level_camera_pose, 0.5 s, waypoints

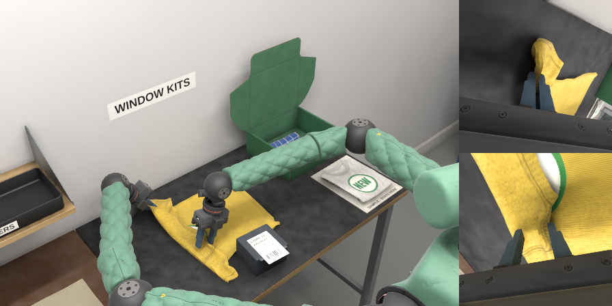R -97 1195 1145, -23 95 -19, 74 30 61, 39. L -286 1191 1310, 41 80 43, 65 -59 48, 3. Base. Camera 1223, -1 59 81, 100 2 0
R476799536477595481574530561039 L428798577541580543565441548003 B500500500

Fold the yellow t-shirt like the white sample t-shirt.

R475800535492600494577510563042 L428798577541580543565441548000
